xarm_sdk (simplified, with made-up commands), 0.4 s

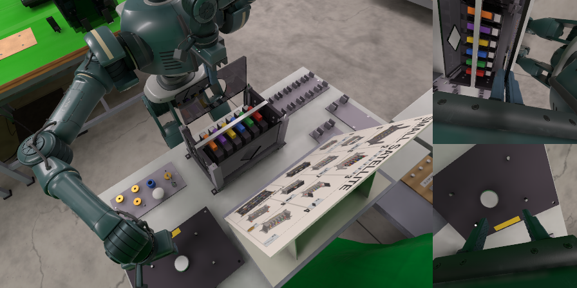R 544 -387 112, 0 0 -100, -27 -96 0, 62. L 271 -8 294, 0 0 -100, -100 0 0, 5. Base. Camera 731 -255 763, -49 23 -84, 57 81 -11
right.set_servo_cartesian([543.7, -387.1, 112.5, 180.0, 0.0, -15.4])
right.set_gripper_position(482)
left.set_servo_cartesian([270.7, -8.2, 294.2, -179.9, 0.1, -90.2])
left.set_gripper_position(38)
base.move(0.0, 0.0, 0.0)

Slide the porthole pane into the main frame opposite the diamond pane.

right.set_servo_cartesian([543.7, -387.0, 112.5, 180.0, 0.0, -15.4])
left.set_servo_cartesian([270.6, -7.9, 245.0, -179.9, 0.1, -90.2])
left.set_gripper_position(0)
